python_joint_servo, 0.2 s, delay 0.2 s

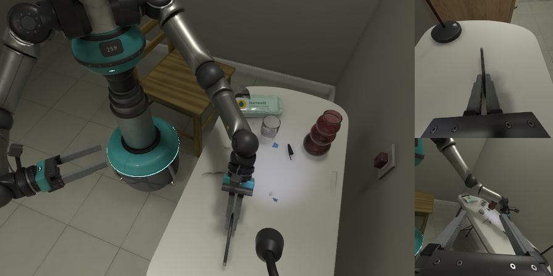R joints 33 44 -23 81 135 -85 77, 410 -122 191, -8 99 -7, 91 10 40, 80. L joints 53 18 -28 50 -125 56 -35, 658 137 33, 57 -41 -71, -60 -80 -2, 7. Torso joints 122. Camera 846 -20 767, -53 24 -81, 41 91 0
right.servo_j([0.575, 0.768, -0.394, 1.421, 2.348, -1.489, 1.348])
right.gripper.move(0.080)
left.servo_j([0.919, 0.307, -0.488, 0.869, -2.178, 0.985, -0.605])
left.gripper.move(0.007)
torso.move(0.122)

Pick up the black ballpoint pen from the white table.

left.servo_j([0.867, 0.387, -0.417, 0.973, -1.988, 1.210, -0.907])
left.gripper.move(0.000)
